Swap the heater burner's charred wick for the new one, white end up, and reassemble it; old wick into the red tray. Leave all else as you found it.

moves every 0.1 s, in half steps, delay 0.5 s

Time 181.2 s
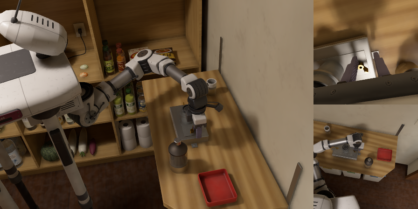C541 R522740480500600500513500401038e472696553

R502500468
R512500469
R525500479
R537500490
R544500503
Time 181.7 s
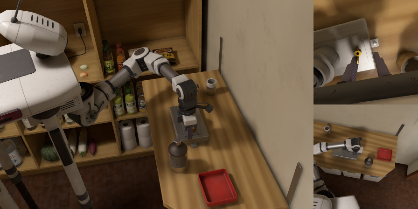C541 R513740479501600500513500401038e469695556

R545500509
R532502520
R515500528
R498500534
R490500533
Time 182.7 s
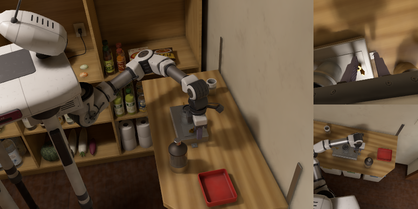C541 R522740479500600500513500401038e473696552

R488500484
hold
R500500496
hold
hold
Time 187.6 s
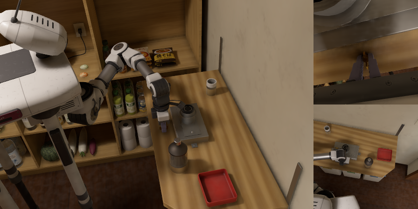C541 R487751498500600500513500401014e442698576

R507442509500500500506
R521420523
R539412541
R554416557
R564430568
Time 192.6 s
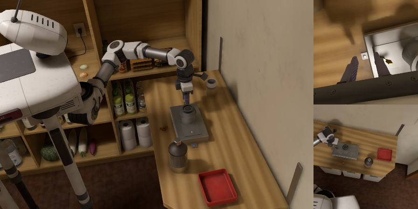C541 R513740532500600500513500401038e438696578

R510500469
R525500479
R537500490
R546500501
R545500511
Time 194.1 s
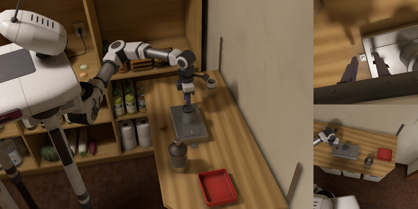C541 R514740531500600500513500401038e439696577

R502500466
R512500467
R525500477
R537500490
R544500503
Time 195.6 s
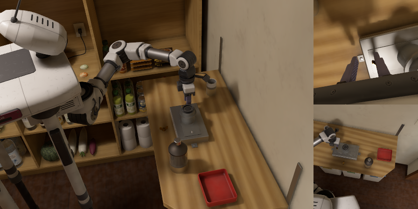C541 R515740529500600500513500401038e440696576

R487500470
R502500468
R510500469
R525500477
R538500488
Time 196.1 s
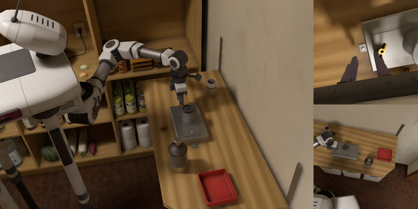C541 R506740530500600500513500401038e433696579

R546500501
R543502509
R527502509
hold
hold
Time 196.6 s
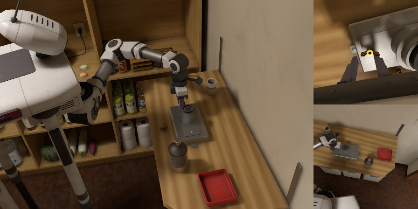C541 R508740524500600500513500401038e436694578

hold
hold
R501500506
R501498512
R501500510
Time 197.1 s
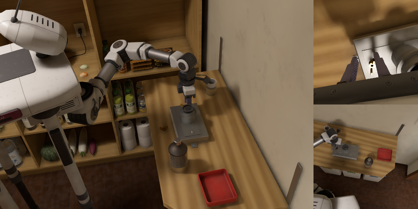C541 R515740525500600500513500401038e442694575

hold
hold
hold
R495498489
R491498477
R481498472
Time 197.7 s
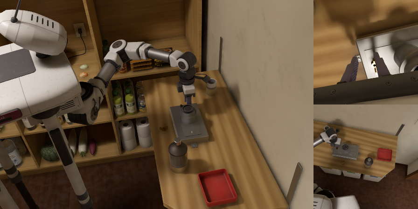C541 R516740527500600500513500401038e441694576

R476498479500500500462
R481500490
hold
hold
hold
R500502500
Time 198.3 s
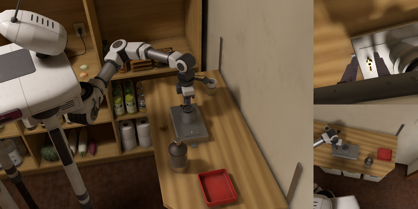C541 R514740523500600500513500401038e442694575

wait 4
R500494500
R500484502
R503468508
R508462521
R519480547
R530510570
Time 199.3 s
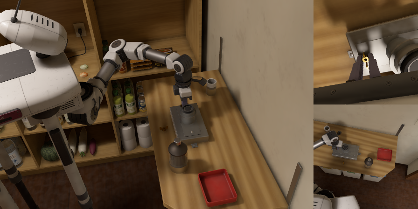C541 R511740522500600500513500401014e440694576

R535538583
R531550578
R523558561
R515558542
R508544521
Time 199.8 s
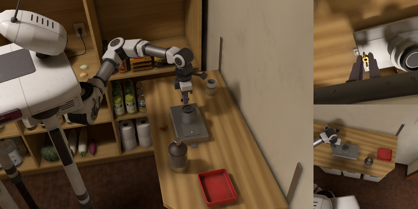C541 R513734526500600500513500401014e440692576

R503526506
R500514500
R500514498
R500510500
hold
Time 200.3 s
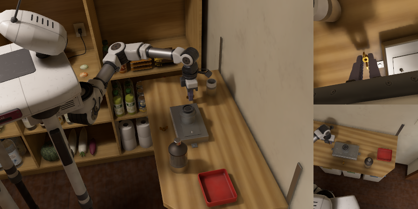C541 R520746543500600500513500401014e438699578

hold
R500504500500500500518
hold
hold
hold
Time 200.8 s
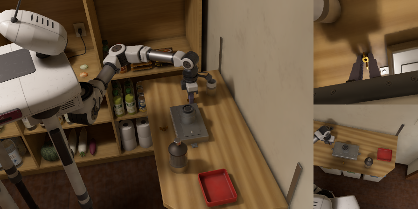C541 R520751544500600500513500401014e438702579

hold
hold
R500488500
R500466500
R500436498500500500540
R499408492500500500540
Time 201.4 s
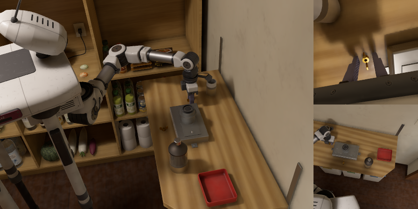C541 R520751544500600500513500401032e438702579

R497396475500500500540
R494398453500500500540
R491420426500500502534
R487446404
R485466389500500500500
R484476383
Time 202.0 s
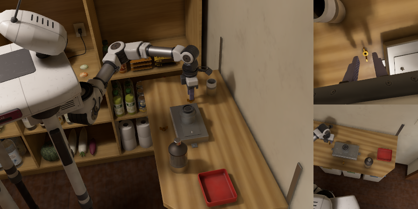C541 R520740543500600500513500401032e438696577

R485486387
R486504396e538480468
R489530422e529494479
R493554461
R497554490
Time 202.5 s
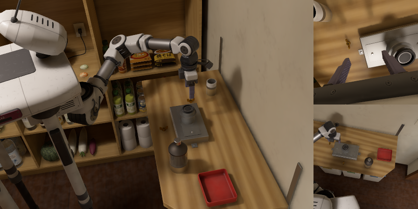C541 R517722524500600500513500401076e444686571

R502532502
hold
R500500500
R500500500500500500460
R500502500500500500460
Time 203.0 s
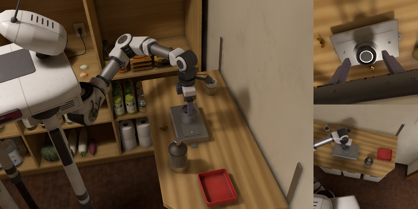C541 R514725502500600501513501401076e452683565

R500502500500500500460
hold
R500500500500500500460
R500500500500500500460
R500500500500500500490
R500500500500500500490
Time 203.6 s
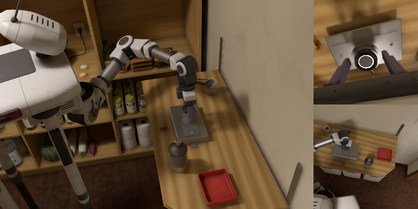C541 R514729503500600500513500401076e452685566

R500500500500500500490
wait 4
R500466500
R500430500
R500400500
R504398500
R526404505
R551424512
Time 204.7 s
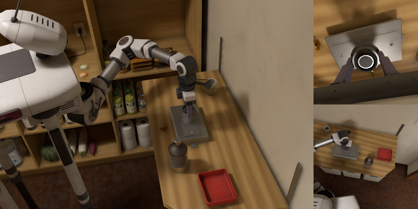C541 R514730502500600500513500401057e452685566

R579472517
R594522521
R598562522
R590580521
R575594517
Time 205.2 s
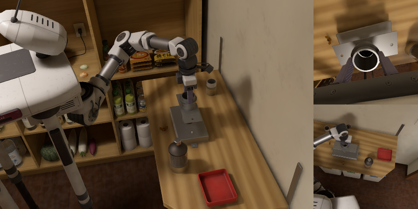C541 R516709503500600500513500401057e453676561

R559602513
R537604508e518542502
R520594504e509536507
R506564503e503530510
R502532500e501518506
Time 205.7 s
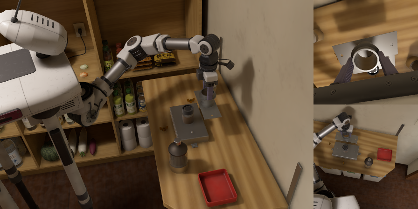C541 R537713507500600500513500401057e465680554

R500516500
R500514500
hold
hold
R500504500500500500519
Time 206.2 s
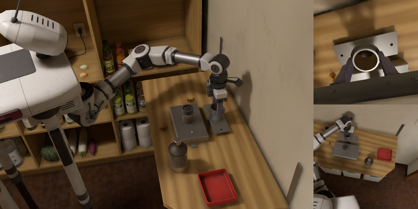C541 R546736509500600500513500401057e469691554

hold
hold
hold
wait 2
R500498500
R500484500
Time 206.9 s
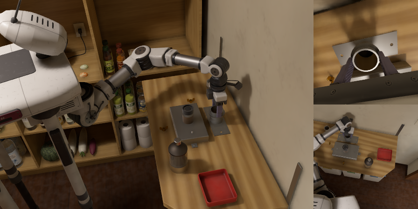C541 R546738509500600500513500401057e469692554

R496466500500500500490
R474450495
R447442490
R425446483
R416454482
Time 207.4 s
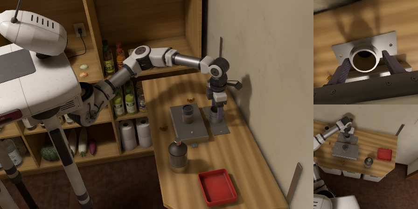C541 R546739509500600500513500401076e469692554

R412462479
R410468479
R416488480
R427510485
R455530491
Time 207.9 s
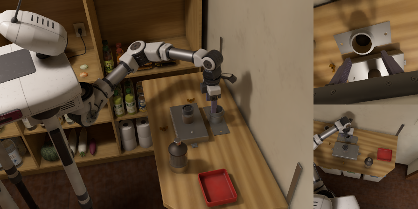C541 R537727507501600500513500401066e464686557

R482542496
R498546498
R500540500500500502460
R500524500500500500460
R500510500500500500460
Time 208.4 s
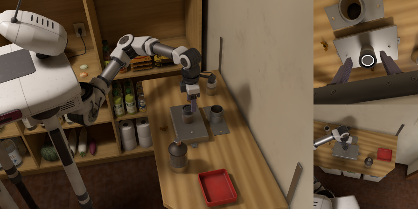C541 R516722503501600501513500401066e453682564

hold
R500500500498500500460
R500500500500500500490
R500500500500500500490
R500500500500500500490
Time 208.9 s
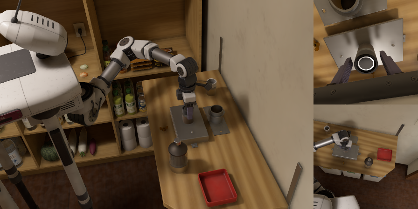C541 R514732503500600501513500401066e453686566

hold
hold
hold
hold
hold
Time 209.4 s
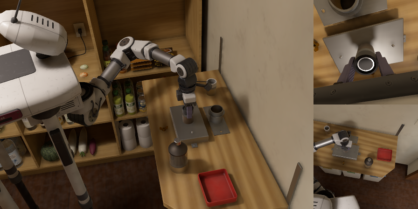C541 R514732502500600500513500401047e453686566

R500476500
R500452500
R500428500
R500420500e496460485
R500410500e496458483
R503414494e500462480
R506436464e518468468
R512466429e538472454
R518508403e553482446
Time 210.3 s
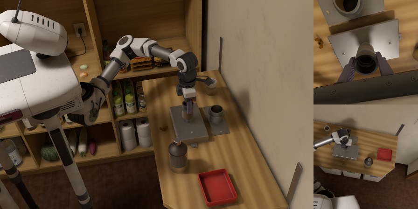C541 R514724502500600500513500401047e452684565

R521524394
R519530391e570514438
R519526389e574528434
R519530391e569526432
R519530393
